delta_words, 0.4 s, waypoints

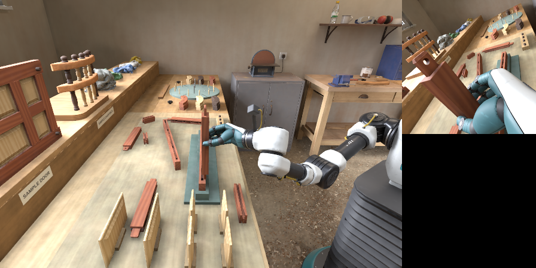R 22 351 669, -92 38 4, 2 -4 100, 34, tips 15 23 124, 21 73 125, 5 73 125, -13 73 122, -27 71 109. Base. Camera 598, 0 44 90, 100 -1 0

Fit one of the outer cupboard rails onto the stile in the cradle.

R left 8 up 2 near 1 tipnear 1 cw 1 close 15t501524493i500488497m499493498r500496499l500500500 B500500500
